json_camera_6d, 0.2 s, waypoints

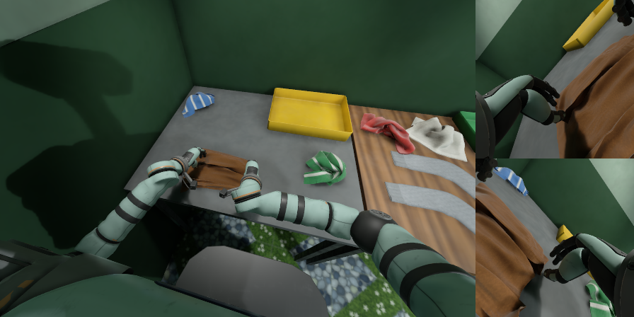R 51 52 647, 10 24 97, 19 -96 22, 21, tips 9 24 104, 18 62 106, 4 53 105. L -144 8 681, 15 26 95, -31 93 -20, 21, tips 10 -24 104, 18 -62 106, 3 -53 106. Base. Head 14 49. Camera 1382, -2 -58 -81
{"right": {"position": [0.051, 0.052, 0.647], "rotation": [-0.976, -0.162, 0.144, 0.191, -0.957, 0.219], "gripper": 0.021, "thumb": [0.009, 0.024, 0.104], "index": [0.018, 0.062, 0.106], "middle": [0.004, 0.053, 0.105]}, "left": {"position": [-0.144, 0.008, 0.681], "rotation": [0.937, 0.268, -0.223, -0.313, 0.928, -0.200], "gripper": 0.021, "thumb": [0.010, -0.024, 0.104], "index": [0.018, -0.062, 0.106], "middle": [0.003, -0.053, 0.106]}, "base": [0.000, 0.000, 0.000], "head": [0.250, 0.848]}

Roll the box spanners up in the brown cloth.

{"right": {"position": [0.065, 0.046, 0.638], "rotation": [-0.994, -0.075, 0.085, 0.093, -0.967, 0.236], "gripper": 0.022, "thumb": [0.009, 0.023, 0.104], "index": [0.018, 0.062, 0.106], "middle": [0.004, 0.053, 0.106]}, "left": {"position": [-0.135, 0.002, 0.673], "rotation": [0.937, 0.271, -0.221, -0.317, 0.925, -0.210], "gripper": 0.022, "thumb": [0.009, -0.023, 0.105], "index": [0.018, -0.062, 0.106], "middle": [0.003, -0.054, 0.106]}, "base": [0.000, 0.000, 0.000], "head": [0.248, 0.848]}
